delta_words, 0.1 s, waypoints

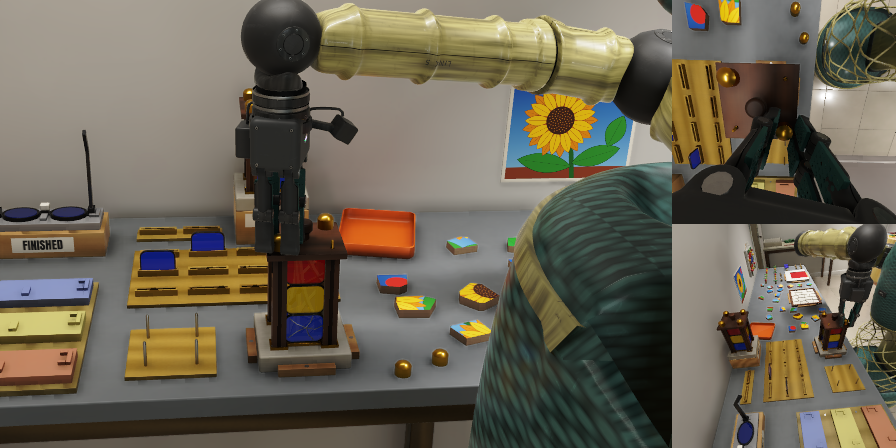R -50 451 1011, 0 100 0, -13 0 -99, 24. Base. Camera 1426, 1 40 92, 100 -3 0

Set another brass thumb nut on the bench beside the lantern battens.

R left 1 up 14 near 1 cw 7 B501500500
